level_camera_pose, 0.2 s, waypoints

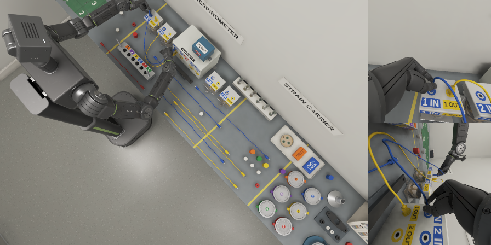R -87 1314 653, 42 67 61, -66 -23 71, 0, tips 13 31 104, 14 46 105, 5 36 60, -8 33 53, -17 33 48. L -230 1280 923, 63 73 -28, -41 0 -91, 0, tips 13 -31 105, 14 -45 106, 5 -37 58, -8 -34 52, -17 -33 47. Base. Camera 1428, 0 99 14, 100 0 0
R478828413542567561434477571000t500500500i500500500m500500500r500500500l500500500 L443820481563573472459500409000t500500500i500500500m500500500r500500500l500500500 B500500500

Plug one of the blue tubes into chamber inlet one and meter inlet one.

R479828415542567561434477571000t500506498i500495498m500500499r500500499l500500499 L442822481562573472459500409000t501488496i502511496m500500498r500500498l500500498
